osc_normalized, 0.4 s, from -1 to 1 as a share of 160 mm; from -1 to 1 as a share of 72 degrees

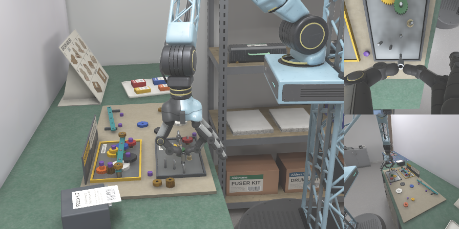R 468 430 82, -2 0 -100, -100 -9 2, 7, tips 0 -18 158, 30 109 169, 0 13 160, -30 109 169. Base. Camera 407 1512 639, 8 -92 -37, -100 -7 -3

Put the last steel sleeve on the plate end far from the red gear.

[-0.001, 0.002, -0.050, 0.000, 0.000, 0.000, 1.00, 0.000, 0.000, 0.000, 0.000, 0.000, 0.000, 0.000, 0.000, 0.000, 0.000, 0.000, 0.000, 0.000, 0.000, 0.000]
